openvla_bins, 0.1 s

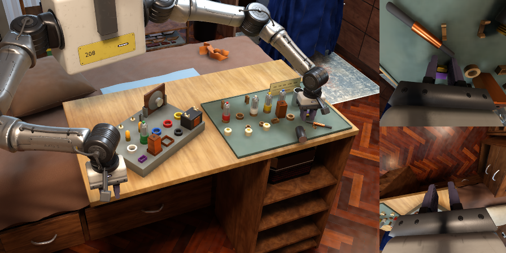R -213 175 1138, -2 78 62, -95 19 -26, 25. L 469 -43 1713, -1 79 62, -99 7 -10, 25. Base. Camera 1829, 1 -78 -62

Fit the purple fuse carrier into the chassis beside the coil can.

128 128 128 128 128 128 66 127 120 122 130 125 126 0 128 128 128
